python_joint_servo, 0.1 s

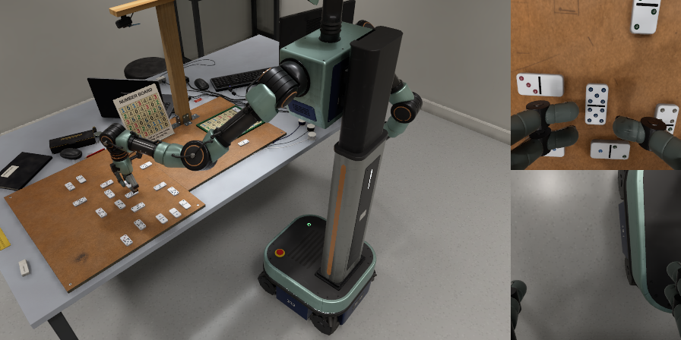R joints -46 10 78 14 -31 -89, 3 -309 447, 0 0 -100, 9 100 0, 126, tips 0 -75 146, 12 74 147, -12 74 147. L joints 28 43 62 37 -96 -24, 500 577 788, 0 0 -100, -100 9 0, 27, tips 0 23 129, 12 -22 131, -12 -22 131. Torso joints 656. Base. Camera -612 1083 1793, 52 -56 -64, -75 -66 -3
right.servo_j([-0.808, 0.174, 1.354, 0.237, -0.549, -1.560])
right.gripper.move(0.126)
right.move_thumb(0.000, -0.075, 0.146)
right.move_index(0.012, 0.074, 0.147)
right.move_middle(-0.012, 0.074, 0.147)
left.servo_j([0.490, 0.752, 1.078, 0.652, -1.679, -0.424])
left.gripper.move(0.027)
left.move_thumb(0.000, 0.023, 0.129)
left.move_index(0.012, -0.022, 0.131)
left.move_middle(-0.012, -0.022, 0.131)
torso.move(0.656)
base.move(0.000, 0.000, 0.000)

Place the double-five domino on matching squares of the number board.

left.servo_j([0.488, 0.746, 1.067, 0.646, -1.668, -0.428])
